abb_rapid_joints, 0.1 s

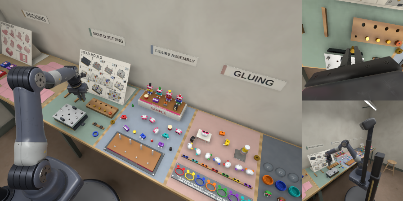R joints -24 48 70 0 61 0, 549 216 903, 1 0 -100, 40 -92 0, 13. Torso joints 491. Base. Camera 48 -525 1736, 61 29 -74, 43 -90 0
MoveAbsJ [-23.9,47.9,70.3,-0.3,61.3,0.2], vmax, fine, tool0;
g_MoveTo 13.5;
Set_torso [491.1];
Set_base [0.0,0.0,0.0];

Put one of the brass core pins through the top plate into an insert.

MoveAbsJ [-28.4,42.6,78.2,0.0,58.9,13.5], vmax, fine, tool0;
g_MoveTo 0.0;
